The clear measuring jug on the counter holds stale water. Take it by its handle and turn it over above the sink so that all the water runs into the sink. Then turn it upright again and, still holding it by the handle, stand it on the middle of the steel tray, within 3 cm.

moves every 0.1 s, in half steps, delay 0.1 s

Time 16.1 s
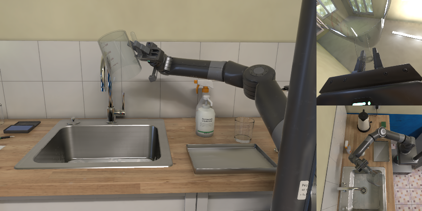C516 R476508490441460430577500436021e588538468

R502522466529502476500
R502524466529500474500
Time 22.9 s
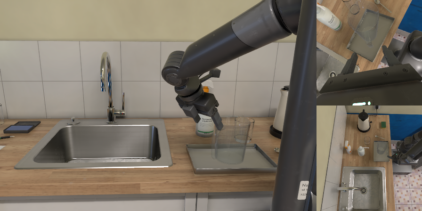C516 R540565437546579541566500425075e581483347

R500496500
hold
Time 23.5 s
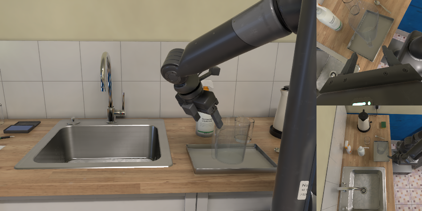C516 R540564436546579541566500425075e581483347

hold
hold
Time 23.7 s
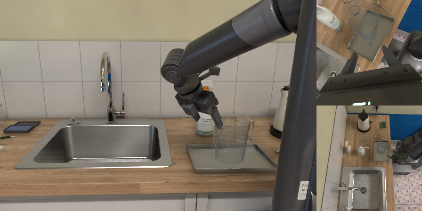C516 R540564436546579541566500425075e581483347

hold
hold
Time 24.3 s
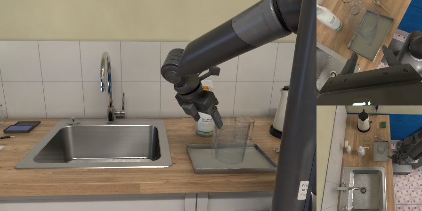C516 R540564436546579541566500425075e581483347

hold
hold
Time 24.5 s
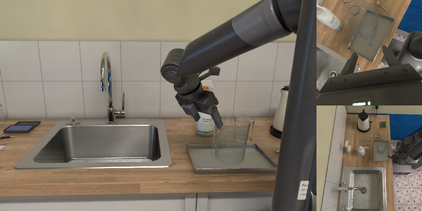C516 R540564436546579541566500425075e581483347

done
